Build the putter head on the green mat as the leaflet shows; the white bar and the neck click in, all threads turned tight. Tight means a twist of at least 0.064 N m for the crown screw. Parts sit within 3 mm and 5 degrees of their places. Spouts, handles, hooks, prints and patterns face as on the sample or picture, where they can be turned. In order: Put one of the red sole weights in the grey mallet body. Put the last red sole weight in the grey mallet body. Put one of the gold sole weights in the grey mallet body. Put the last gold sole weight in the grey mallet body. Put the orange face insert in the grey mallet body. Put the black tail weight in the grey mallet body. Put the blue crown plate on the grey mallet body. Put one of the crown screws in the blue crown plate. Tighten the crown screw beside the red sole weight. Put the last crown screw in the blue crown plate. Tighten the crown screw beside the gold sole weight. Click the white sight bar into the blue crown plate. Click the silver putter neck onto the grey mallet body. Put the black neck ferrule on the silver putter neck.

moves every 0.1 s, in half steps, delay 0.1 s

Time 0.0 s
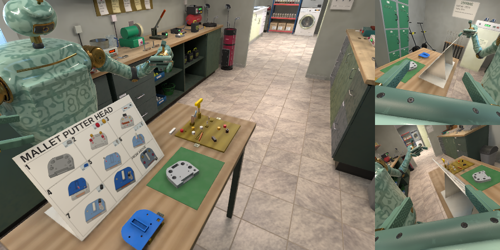C534 R384583372562527574573514433110e311625353 L461584496485512402401505516110e412617573

hold
R499494502e491490498 L499494502
R499484502e475470493 L499484502e497478508
R497470500e463450492 L497470500e495458514
R497456500e464436491 L496456502e495446514
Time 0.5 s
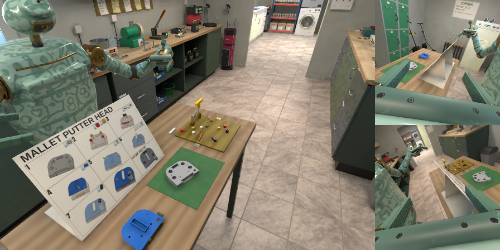C534 R384581372562527574573514433110e308622353 L461581496485512402401505516110e412615574

R497446500e470428490 L497446500e499440512
R499446502e474430491 L500446500e500440510
R500452500e479438494 L500452500e498444509
R500456500e484444498 L500458500e495450506
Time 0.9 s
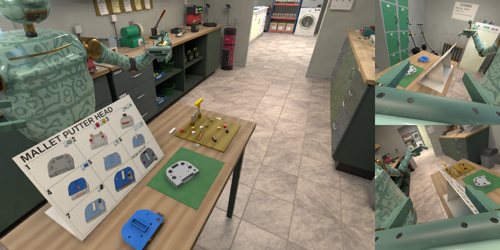C534 R384569372562527574573514433110e301604350 L460569496485512402401505516110e412600577

R500456500e484444498 L500456500e496450505
R500456500e484442498 L500456500e496448505
R500456500e484442498 L500456500e496448505
R500456500e486444499 L500458500e496448505
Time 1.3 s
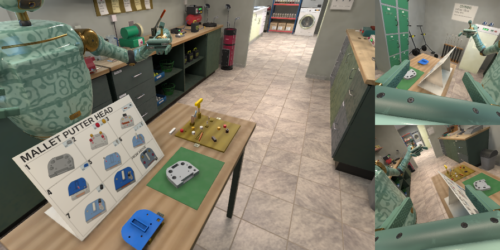C534 R384561372562527574573514433110e299595350 L460561496485512402401505516110e411591577

R500456500e484440498 L500454500e498446506
R500458500e484442498 L500458500e497446508
R501462498e486446499 L500464500e495450506
R501474498e483452502 L500476500e494458505
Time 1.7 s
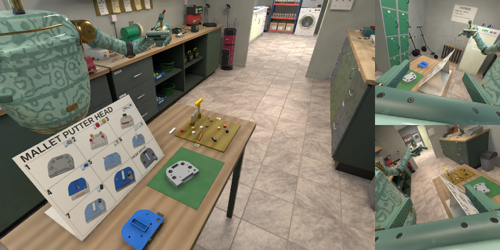C534 R384552372562527574573514433110e296583349 L460552496485512402401505516110e411580578

R501488498e484468501 L500488500e495474504
R500496500e493488500 L500496500
Re498498499
hold
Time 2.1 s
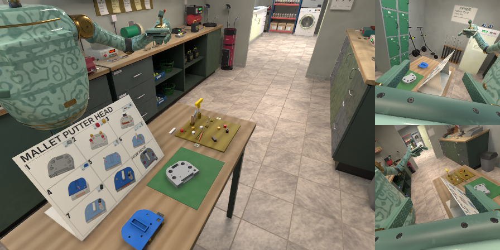C534 R384549372562527574573514433110e293576349 L461550496485512402401505516110e410574579

hold
hold
B502499497
B506496490
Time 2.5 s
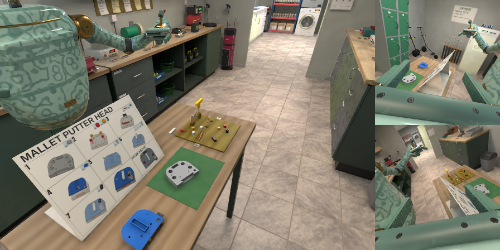C534 R384549372562527574573514433110e293576349 L461550496485512402401505516110e410574579

B512493481
B517489473
B522486466
B526484460
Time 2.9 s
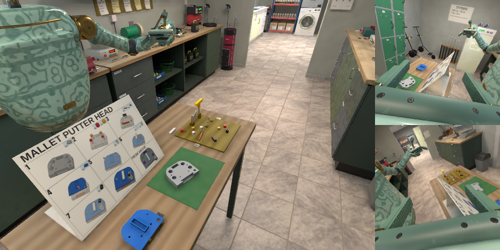C534 R381549364567527570569514429110e290576347 L465550483479512403403505522110e418574571

B529482455
B530480452
B531480450
L498498499 B531480450
